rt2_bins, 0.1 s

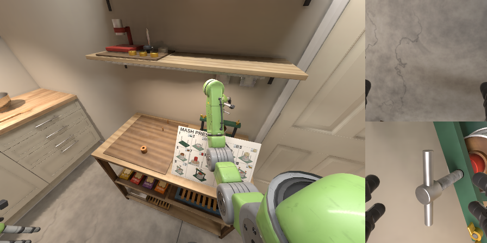R 632 -483 1141, 30 -58 -76, -36 67 -65, 100, tips 19 -58 147, 18 58 147, -18 58 147, -18 -58 147. L 421 539 956, 27 6 -96, -49 -85 -19, 126, tips 18 74 147, 18 -74 147, -18 -74 147, -18 74 147. Base. Head -20 39. Camera 115 -29 1565, 73 -27 -63, -34 -94 0

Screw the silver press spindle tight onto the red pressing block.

0 126 131 132 128 128 130 52 128 128 128 128 128 128 128 128 128 128 128 128 128 128 128 128 128 128 0 128 128 128 128 128 128 128 128 128 128 128 128 128 128 128 128 128
